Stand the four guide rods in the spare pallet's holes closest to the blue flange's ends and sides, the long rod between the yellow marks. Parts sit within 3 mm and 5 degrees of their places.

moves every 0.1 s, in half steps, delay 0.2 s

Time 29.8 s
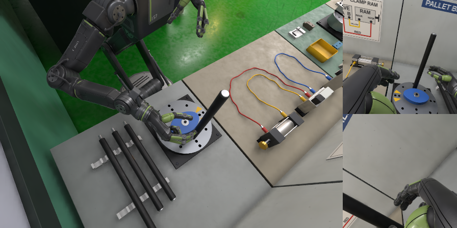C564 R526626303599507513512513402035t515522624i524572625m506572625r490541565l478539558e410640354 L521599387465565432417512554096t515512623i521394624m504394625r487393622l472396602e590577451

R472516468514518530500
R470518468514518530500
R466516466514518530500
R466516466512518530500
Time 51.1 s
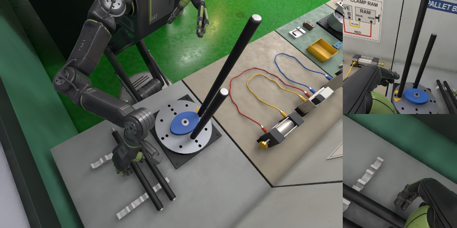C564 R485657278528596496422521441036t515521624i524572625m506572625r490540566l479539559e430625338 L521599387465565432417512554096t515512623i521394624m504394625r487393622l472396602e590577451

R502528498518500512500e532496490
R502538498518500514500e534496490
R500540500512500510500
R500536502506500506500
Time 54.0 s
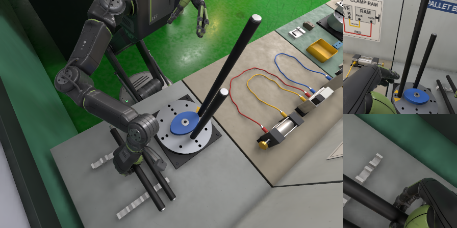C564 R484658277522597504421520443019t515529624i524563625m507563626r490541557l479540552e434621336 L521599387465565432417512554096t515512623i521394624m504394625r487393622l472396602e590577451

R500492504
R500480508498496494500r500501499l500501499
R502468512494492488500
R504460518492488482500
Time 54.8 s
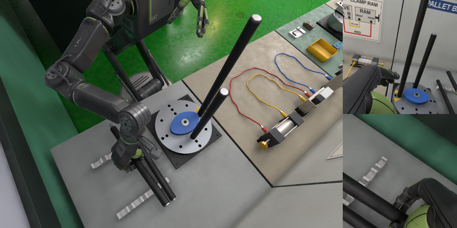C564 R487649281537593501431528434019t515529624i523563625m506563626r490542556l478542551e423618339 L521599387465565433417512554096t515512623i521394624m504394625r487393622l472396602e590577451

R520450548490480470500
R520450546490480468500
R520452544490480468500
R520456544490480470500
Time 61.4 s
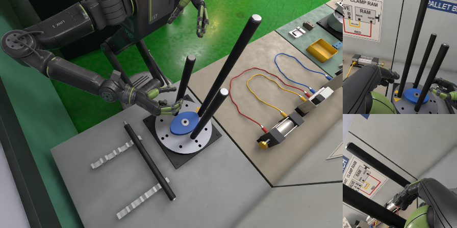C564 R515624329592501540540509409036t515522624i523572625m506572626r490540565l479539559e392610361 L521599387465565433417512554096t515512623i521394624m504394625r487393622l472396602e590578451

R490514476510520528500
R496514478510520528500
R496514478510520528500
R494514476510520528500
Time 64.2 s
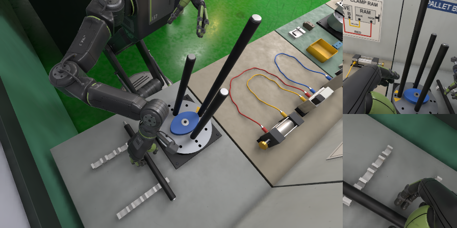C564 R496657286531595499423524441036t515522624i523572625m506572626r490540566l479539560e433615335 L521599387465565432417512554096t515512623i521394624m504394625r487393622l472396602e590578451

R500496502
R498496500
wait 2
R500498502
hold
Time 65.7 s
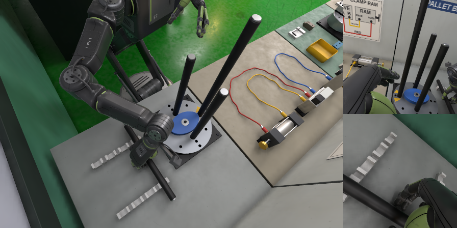C564 R496669285522597511420524444036t515522624i523572625m506572626r490540566l479539560e440618334 L521599387465565432417512554096t515512623i521394624m504394625r487393622l472396602e590577451

hold
Rt500505500i500495500m501494500
hold
Rt500505500i500495500m500494499
Rt500504500i500495500m500494499
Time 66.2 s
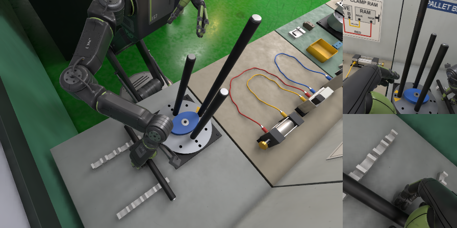C564 R496669285522597511420524444034t515523624i523571626m506571626r490540566l479539560e439618334 L521599387465565432417512554096t515512623i521394624m504394625r487393622l472396602e590577451

Rt500504500i500495500m500494500
Rt500504500i500494500m500499500
Rt500504499i500498499m500498499
Rt501513496i499494498m499494497r500500498l500501498
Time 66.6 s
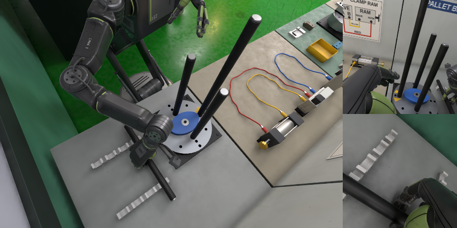C564 R496669285522597511420524444022t515528625i523565626m506565626r490540566l479539560e439618334 L521599387465565432417512554096t515512623i521394624m504394625r487393622l472396602e590577451

Rt502521492i499490496m499489495r500500497l501500497
Rt502523492i499488496m499488495r500500497l501500497
Ri498487496m500487495r500500497l501500497
R500492502r500500497
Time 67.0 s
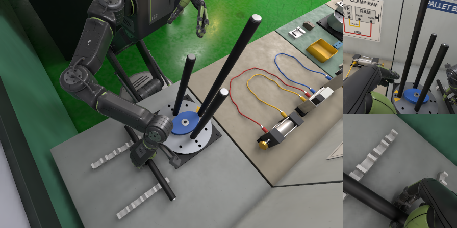C564 R496669285522597511420524444019t515530624i524564625m506564625r490540563l479539557e439618334 L521599387465565432417512554096t515512623i521394624m504394625r487393622l472396602e590578451

R500490502r500500497l500500498
R502474502r500500497l500500498
R500456502
R500444504494500496500i499488496r500501497l500501498
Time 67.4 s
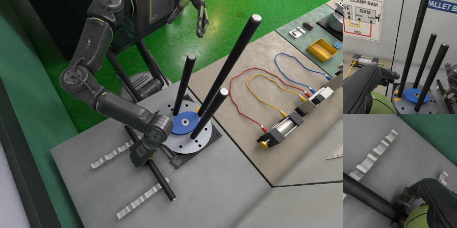C564 R496668285522597511420524444019t515530624i523564625m507564625r490540560l479539554e440617334 L521599387465565433417512554096t515512623i521394624m504394625r487393622l472396602e590577451

R498442506488500492500
R498460504
R498482502496500498500t502523492r499501499l500501499
R500494502
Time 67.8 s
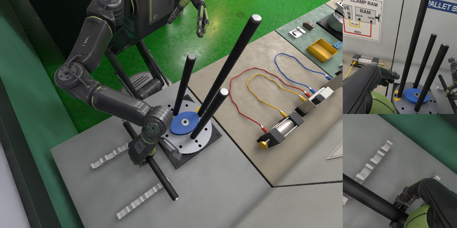C564 R496658286525597506421524443019t515530624i524563625m507564625r490541557l479540552e437614334 L521599387465565432417512554096t515512623i521394624m504394625r487393622l472396602e590577451

hold
Rr500501499l500501499
R500482506498498494500
R500468508494494486500
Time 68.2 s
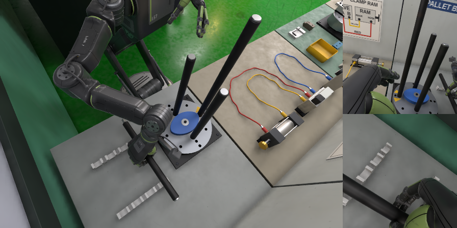C564 R496658285525597505421524443019t515530624i524563625m507564626r490542557l478541551e437614334 L521599387465565433417512554096t515512623i521394624m504394625r487393622l472396602e590577451

R500458510490490482500
R504454514488486478500
R508452520488484474500
R508452524488482472500
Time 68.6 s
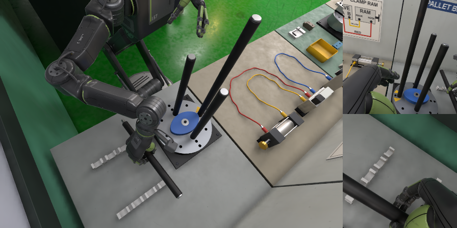C564 R497651287538593501429529436019t515530624i524563625m507564626r490542556l478542551e429612336 L521599387465565432417512554096t515512623i521394624m504394625r487393622l472396602e590577451

R508452524486482470500
R510454524486482468500
R510454524486482468500
R510456524484482468500
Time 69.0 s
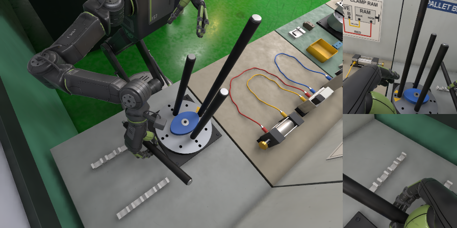C564 R500641291557582498446536424019t515530624i524563625m507564626r490542556l478542551e417610341 L521599387465565433417512554096t515512623i521394624m504394625r487393622l472396602e590578451

R510458522484482470500t504522492m499487494r500501500
R510460522486482470500
R508460522486482468500
R508462522486482470500
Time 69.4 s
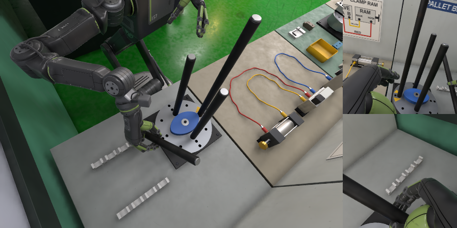C564 R503632296575566499466537413019t515530624i524563625m507564625r490543556l478542551e406607348 L521599387465565432417512554096t515512623i521394624m504394625r487393622l472396602e590578451

R508464522486482470500
R510464520484482468500
R510464520484482468500
R510464520486482470500
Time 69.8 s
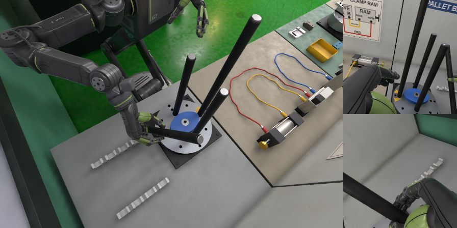C564 R505624300588547503486532406018t515530624i524563625m507564625r490543556l478542551e398603355 L521599387465565432417512554096t515512623i521394624m504394625r487393622l472396602e590578451

R510466518486484470500
R510468518486484468500
R510468520484482468500
R512470520484482470500
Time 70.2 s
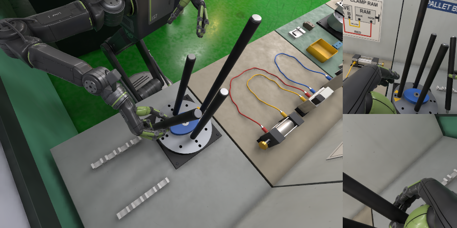C564 R508617304596527511505522403018t515530624i524563625m507564625r490543556l478542551e394601359 L521599387465565432417512554096t515512623i521394624m504394625r487393622l472396602e590578451

R512476518488484476500
R506482508490492480500
R504484504492494482500e504478498
R508490514492490484500e512470492
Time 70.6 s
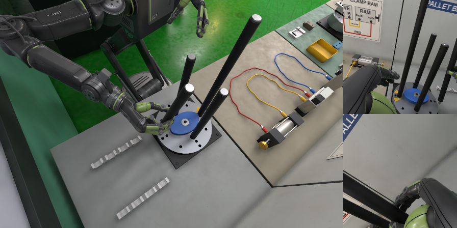C564 R510612306598510519518510402018t515530624i524563625m507564625r490543556l478542551e394600359 L521599387465565432417512554096t515512623i521394624m504394625r487393622l472396602e590578451

R508502518492488484500e514488488
R506506514492490486500
R504514510496494490500
R502512506
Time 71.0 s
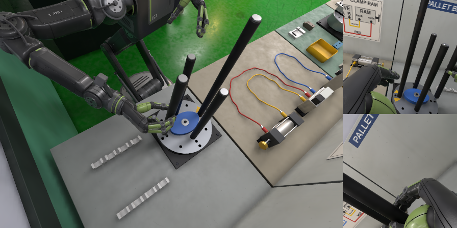C564 R511612308596500526526502404018t515530624i524563625m507563625r490543556l478542551e396597357 L521599387465565432417512554096t515512623i521394624m504394625r487393622l472396602e590578451

Rt505523492
R500496504498500500500
hold
hold
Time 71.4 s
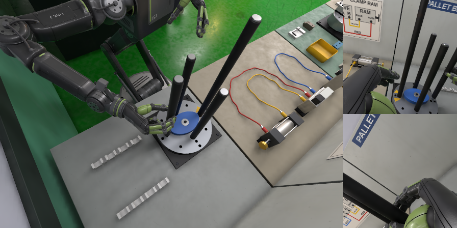C564 R511614309596498527527500404018t516530624i524563625m507563625r490543556l478542551e397598357 L521599387465565433417512554096t515512623i521394624m504394625r487393622l472396602e590578451

hold
hold
R500496506
hold
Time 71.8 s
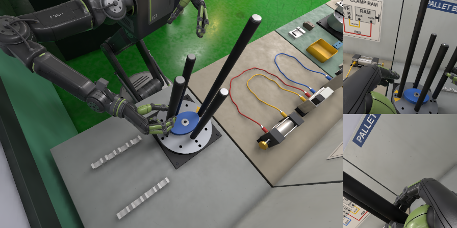C564 R511614309596498527527500404018t516530624i524563625m507563625r490543556l478542551e397598357 L521599387465565432417512554096t515512623i521394624m504394625r487393622l472396602e590578451

hold
R502496504
R508506502
R512516500
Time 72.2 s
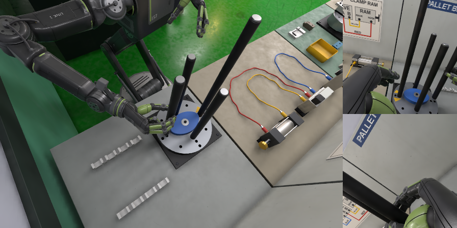C564 R511614309596498527527500404018t516530624i524563625m507563625r490543556l478542551e397598357 L521599387465565432417512554096t515512623i521394624m504394625r487393622l472396602e590578451

R508520500
R502518502
R500510504
hold
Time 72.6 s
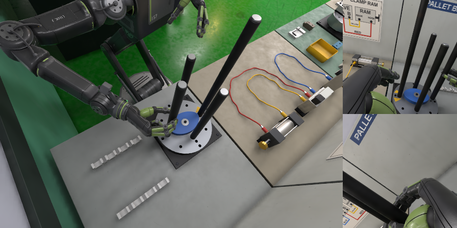C564 R513619308596498527527500404018t516530624i524563625m507563625r490543556l478542551e398601355 L521599387465565433417512554096t515512623i521394624m504394625r487393622l472396602e590578451

hold
hold
R498500508498500498500
R496506510496500498500
R496512508
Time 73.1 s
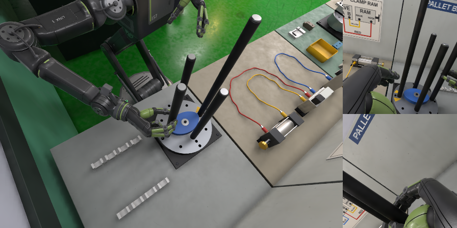C564 R513620308596498527527500404018t516530624i524563625m507563625r490543556l478542551e398601355 L521599387465565432417512554096t515512623i521394624m504394625r487393622l472396602e590578451

R498512506
hold
R502500504
hold
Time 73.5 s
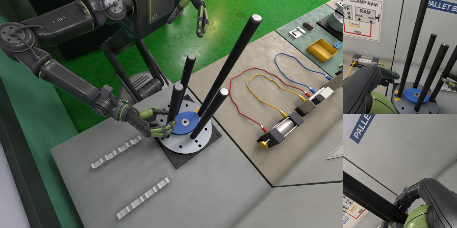C564 R512623309596498527527499404018t516530624i524563625m507563625r490543556l478542551e398601354 L521599387465565432417512554096t515512623i521394624m504394625r487393622l472396602e590578451

R500496504
Rt502517495i498491497m499491496
Rt501506499i499497499m500497499
R500498504t500499500i500501500m500501500
R500498504t500497500i501503500m500503500
Rt501496500i501505500m500505500
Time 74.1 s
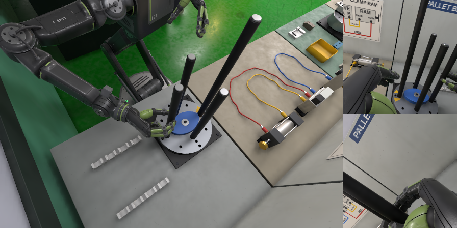C564 R512623309596498527527498404021t516528624i523564625m507564625r490543556l478542551e399602354 L521599387465565432417512554096t515512623i521394624m504394625r487393622l472396602e590578451

Rt500490500i500511500m500511500r500498503l500498504
Rt500493500i500508500m500508500r500498506l500499503
Rt499495500r500499504l501498506
Rr500500502l501500503
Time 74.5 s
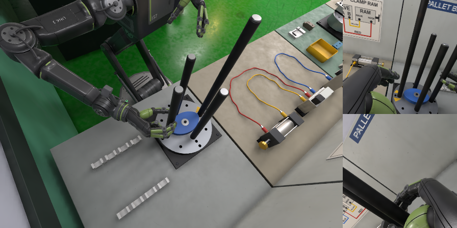C564 R512623309596498527527499404039t516520624i524574625m507574625r490541559l478541553e399602354 L521599387465565432417512554096t515512623i521394624m504394625r487393622l472396602e590578451

Rr500500502l500500503
R498498502l500500502
R482498498r500500502
R462498490r500500502
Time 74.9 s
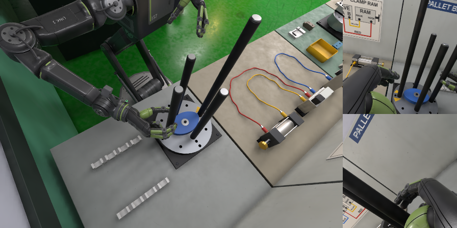C564 R512623309596498527527499404041t515519624i524574625m507574625r490541562l478540557e398601354 L521599387465565432417512554096t515512623i521394624m504394625r487393622l472396602e590578451

R440498483r500500502l500500501
R426498475r500500502
R422498467
R426498465r500499501l501499501
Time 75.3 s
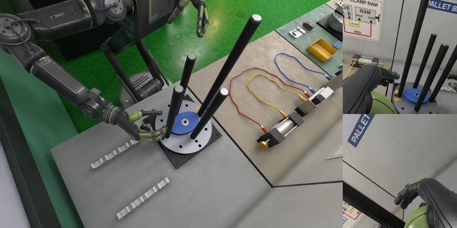C564 R500623305596498527527498404041t515519624i524574625m507574625r490541565l478540559e396595358 L521599387465565432417512554096t515512623i521394624m504394625r487393622l472396602e590578451

R440498471500498500500r500499501
R458498478
R478498488
hold
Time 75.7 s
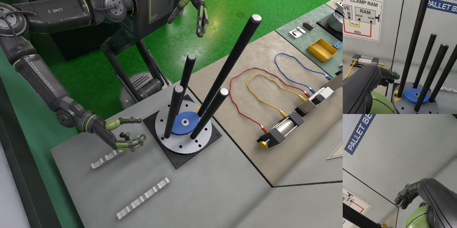C564 R487623297596498528528498404041t515519624i524574625m507574625r490540566l479539560e395591360 L521599387465565432417512554096t515512623i521394624m504394625r487393622l472396602e590578451

hold
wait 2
R500498502
R500498500
hold
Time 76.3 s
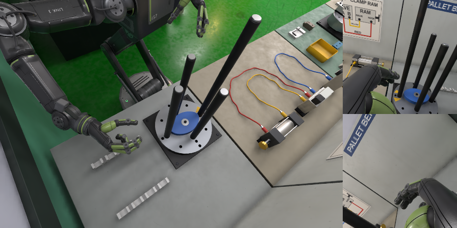C564 R486623297596497528528498404041t515519624i524574625m507574625r490540566l479539560e395591360 L521599387465565432417512554096t515512623i521394624m504394625r487393622l472396602e590578451

hold
hold
hold
hold
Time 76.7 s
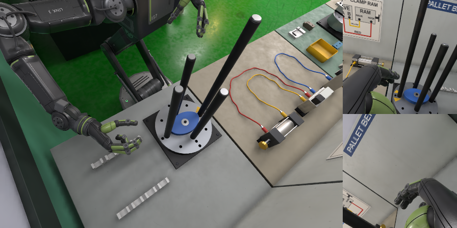C564 R486624297596497528528498404041t515519624i524574625m507574625r490540566l479539560e395591360 L521599387465565432417512554096t515512623i521394624m504394625r487393622l472396602e590578451

hold
hold
hold
hold
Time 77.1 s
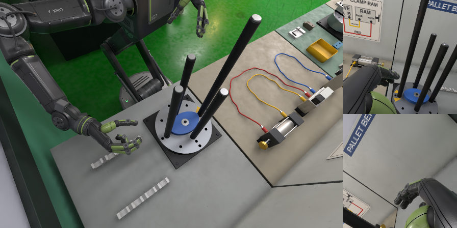C564 R486624297596497528528498404041t515519624i524574625m507574625r490540566l479539560e395591360 L521599387465565432417512554096t515512623i521394624m504394625r487393622l472396602e590578451

done
